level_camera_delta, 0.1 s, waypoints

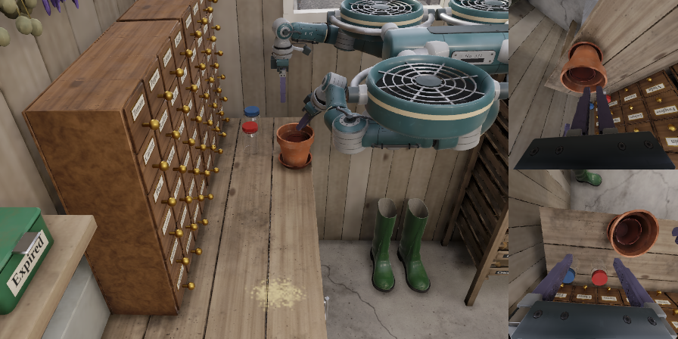R 69 672 1337, 0 100 0, -6 0 -100, 80. L 120 703 1160, -34 83 45, -75 5 -66, 11. Camera 894, -3 60 80, 100 5 0

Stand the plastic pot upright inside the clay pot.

R500500500500500500500 L511469487499500500540
